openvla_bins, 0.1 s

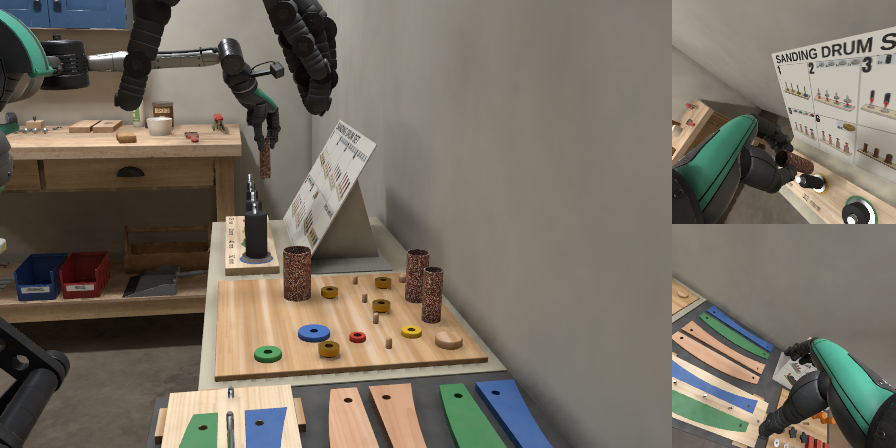R -73 -85 410, -1 96 27, 99 -2 12, 96, tips 15 -12 123, 21 106 124, 4 106 125, -13 107 122, -28 104 102. L -163 -186 1468, -1 96 27, -43 24 -87, 17, tips 16 -30 124, 24 -61 125, 6 -64 125, -10 -43 56, -22 -42 51. Base. Camera 445, 1 -96 -27

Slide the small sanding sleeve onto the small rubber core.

128 128 128 128 128 128 255 128 128 128 128 128 128 128 128 128 128 128 128 128 128 128 120 123 143 128 124 127 7 128 128 128 128 128 128 128 128 128 128 128 128 128 128 128 128 128 128
